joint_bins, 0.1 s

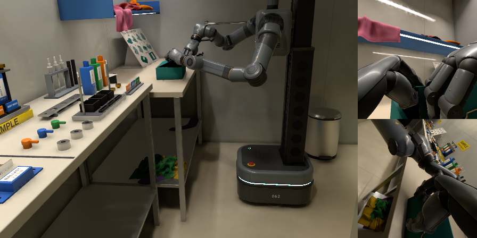R joints 47 39 -48 121 53 -67 0, 520 47 889, 24 3 -97, 28 95 9, 52, tips 17 12 123, 27 81 124, 6 81 124, -16 83 120. L joints 13 44 -30 112 28 -2 53, 613 81 921, 41 -81 -41, -72 -1 -69, 4, tips 16 -31 123, 24 -49 123, 6 -55 125, -14 -60 121. Torso joints 546. Base. Camera 263 1885 1187, 17 -93 -33, -98 -16 -5

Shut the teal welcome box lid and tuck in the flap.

127 130 129 132 128 126 130 138 128 128 128 128 128 128 128 128 128 128 128 128 128 128 128 128 127 128 127 0 128 128 128 128 128 128 128 128 128 128 128 128 128 128 128 128
